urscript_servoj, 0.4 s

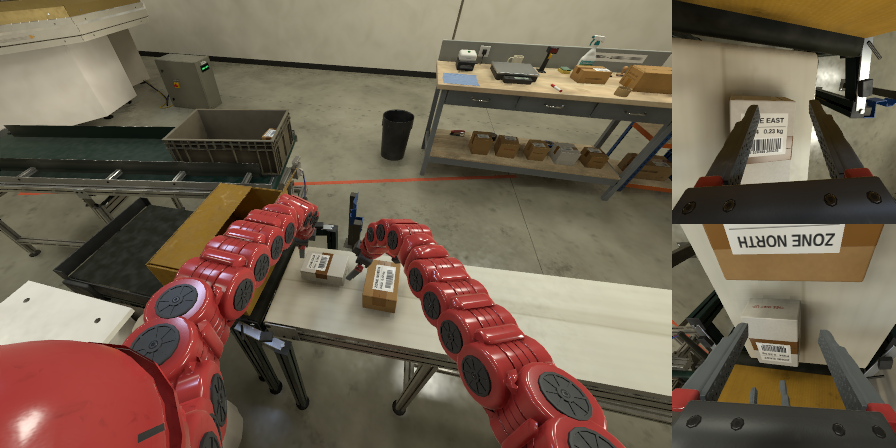R joints 17 25 -22 1 3 -21 -58, 700 93 121, 18 33 -93, -98 15 -14, 80. L joints 33 29 -18 -5 -16 -17 -67, 752 290 101, 28 18 -94, 93 18 31, 56. Torso joints 772. Camera 165 21 852, 69 17 -71, 24 -97 0
servoj([0.2941, 0.4403, -0.3904, 0.0105, 0.0484, -0.3705, -1.0154]) # right
rq_move(0) # right
servoj([0.5719, 0.5054, -0.3083, -0.0880, -0.2810, -0.3041, -1.1768]) # left
rq_move(76) # left
set_torso([0.772])

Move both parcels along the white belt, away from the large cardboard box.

servoj([0.3373, 0.4215, -0.4183, -0.0110, 0.0182, -0.3063, -1.2272]) # right
servoj([0.6039, 0.4958, -0.2822, -0.1287, -0.3223, -0.2196, -1.3427]) # left
